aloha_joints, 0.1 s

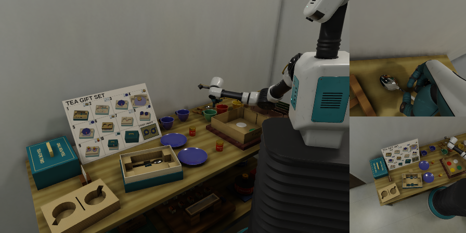R joints 18 42 75 4 -85 78, 422 -632 15, 0 0 -100, 4 -100 0, 3, tips 17 34 106, 18 60 108, 6 43 74, -10 40 66, -21 39 60. Torso joints 322. Base. Camera 289 892 673, 23 -87 -43, -97 -25 -3
[0.311, 0.731, 1.303, 0.066, -1.480, 1.365, 0.03, 0.017, 0.034, 0.106, 0.018, 0.060, 0.108, 0.006, 0.043, 0.074, -0.010, 0.040, 0.066, -0.021, 0.039, 0.060, 0.322, 0.000, 0.000, 0.000]

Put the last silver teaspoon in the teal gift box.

[0.311, 0.721, 1.279, 0.064, -1.458, 1.359, 0.03, 0.017, 0.033, 0.106, 0.018, 0.060, 0.108, 0.006, 0.044, 0.074, -0.010, 0.040, 0.066, -0.022, 0.039, 0.060, 0.322, 0.000, 0.000, 0.000]
